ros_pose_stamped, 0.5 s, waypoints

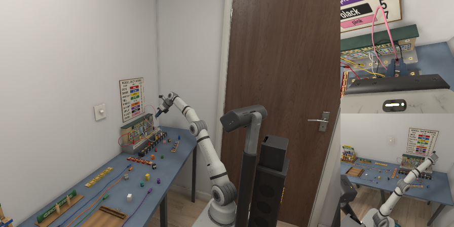R 746 -202 209, 62 20 -76, 21 -97 -9, 11. Base. Camera -205 836 622, 59 -76 -27, -79 -61 -1
pose: {position: {x: 0.7457, y: -0.2022, z: 0.2086}, orientation: {x: -0.933, y: -0.084, z: -0.341, w: 0.077}}
gripper: {position: 0.0107}
base: {forward: 0.0000, left: 0.0000, turn_left: 0.000}

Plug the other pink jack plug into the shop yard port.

pose: {position: {x: 0.7885, y: -0.2461, z: 0.1411}, orientation: {x: -0.912, y: -0.116, z: -0.389, w: 0.056}}
gripper: {position: 0.0002}
base: {forward: 0.0002, left: 0.0000, turn_left: 0.000}
